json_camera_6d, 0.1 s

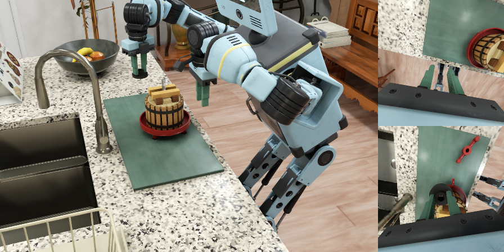R -181 -206 1503, -1 85 52, 74 -35 58, 27. L 42 -83 1273, 1 85 53, -35 -49 80, 32. Base. Camera 814, 0 -86 -52
{"right": {"position": [-0.181, -0.206, 1.503], "rotation": [-0.677, -0.385, 0.627, 0.736, -0.348, 0.581], "gripper": 0.027}, "left": {"position": [0.042, -0.083, 1.273], "rotation": [-0.938, 0.192, -0.290, -0.347, -0.494, 0.797], "gripper": 0.032}, "base": [0.000, 0.000, 0.000]}

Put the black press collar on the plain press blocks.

{"right": {"position": [-0.146, -0.219, 1.459], "rotation": [-0.539, -0.441, 0.718, 0.842, -0.277, 0.462], "gripper": 0.018}, "left": {"position": [0.042, -0.083, 1.273], "rotation": [-0.938, 0.192, -0.290, -0.347, -0.494, 0.797], "gripper": 0.032}, "base": [0.000, 0.000, 0.000]}
